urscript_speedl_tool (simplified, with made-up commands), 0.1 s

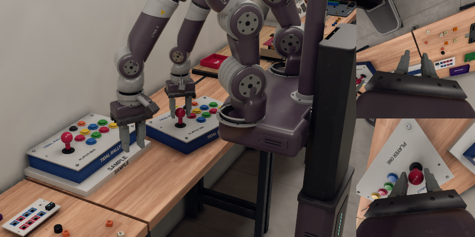R 2 786 1626, 0 100 0, -97 0 -23, 45. L -121 644 1149, 0 100 0, -87 0 -50, 32. Base. Camera 893, 0 44 90, 100 1 0

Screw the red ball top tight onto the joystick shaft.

right: speedl(in_tool([0.000, 0.000, -0.003, 0.00, 0.00, -2.05]), a=5)
right: rq_move(134)
left: speedl(in_tool([0.000, 0.000, 0.000, 0.00, 0.00, 0.00]), a=5)
left: rq_move(169)
set_base([0.000, 0.000, 0.00])
